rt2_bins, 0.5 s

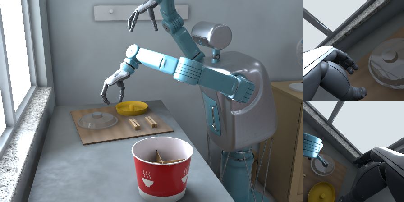R 506 -45 429, 0 0 -100, 100 0 0, 96, tips 15 -12 123, 21 106 124, 4 106 125. L 669 112 141, 0 0 -100, -97 -25 0, 44, tips 15 -18 124, 24 -76 125, 7 -76 125. Base. Camera 774 1476 574, -19 -93 -31, -98 20 0

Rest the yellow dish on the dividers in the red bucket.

0 128 128 128 128 128 128 0 128 128 128 128 128 128 128 128 128 94 44 110 128 128 64 139 128 128 128 128 128 128 128 128 128 128 128 128
